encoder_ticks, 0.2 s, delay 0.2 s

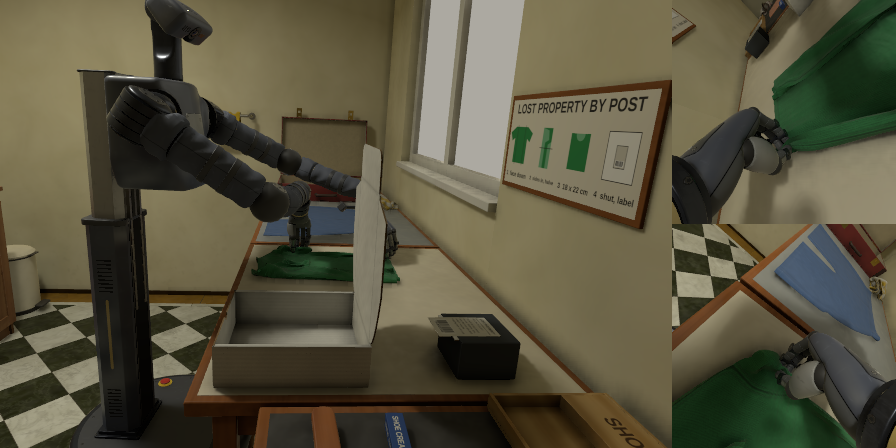R joints 56 -5 -89 80 61 -58 -11, 364 206 15, 1 -13 -99, -7 99 -13, 0, tips 17 44 121, 21 59 125, 5 58 124, -12 56 122, -28 58 109. L joints 60 32 -74 54 108 -48 -76, 651 177 15, 17 -4 -98, -25 97 -8, 0, tips 17 -45 120, 21 -60 125, 4 -60 124, -12 -58 122, -28 -60 109. Torso joints 689. Base. Camera 495 -1186 442, 0 97 -23, 100 1 5
2686,1995,1032,2955,2746,1385,1926,0,17,44,121,21,59,125,5,58,124,-12,56,122,-28,58,109,2728,2409,1207,2667,3276,1500,1183,0,17,-45,120,21,-60,125,4,-60,124,-12,-58,122,-28,-60,109,689,0,0,2048

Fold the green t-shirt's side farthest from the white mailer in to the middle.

2687,1994,1028,2949,2747,1376,1924,0,18,58,115,20,46,121,4,52,122,-12,53,122,-28,56,109,2724,2401,1212,2653,3282,1498,1173,0,18,-60,114,20,-48,121,5,-55,122,-12,-55,122,-27,-58,109,688,0,0,2048
